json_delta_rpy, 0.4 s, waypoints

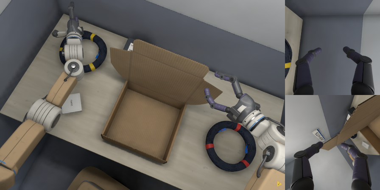R 652 -99 1190, 40 87 -30, -57 -3 -82, 48, tips 0 -34 146, 0 31 146. L 731 545 991, 76 62 -19, 11 16 98, 59, tips 0 38 146, 0 -38 147. Base. Camera 253 -13 1864, 34 11 -93, 53 -85 9

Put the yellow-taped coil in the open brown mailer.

{"right": {"position": {"x": 0.0, "y": 0.5, "z": 0.3}, "rotation": {"roll": -0.1, "pitch": -0.1, "yaw": 0.0}, "grip": 0.51, "thumb": {"thumb_x": 0.0, "thumb_y": -6.2, "thumb_z": 0.3}, "index": {"index_x": 0.0, "index_y": 9.8, "index_z": 0.5}}, "left": {"position": {"x": 17.3, "y": -29.9, "z": -29.5}, "rotation": {"roll": 25.8, "pitch": 28.4, "yaw": -16.0}, "grip": 0.46, "thumb": {"thumb_x": 0.0, "thumb_y": -0.5, "thumb_z": -0.4}, "index": {"index_x": 0.0, "index_y": 1.4, "index_z": -0.5}}}
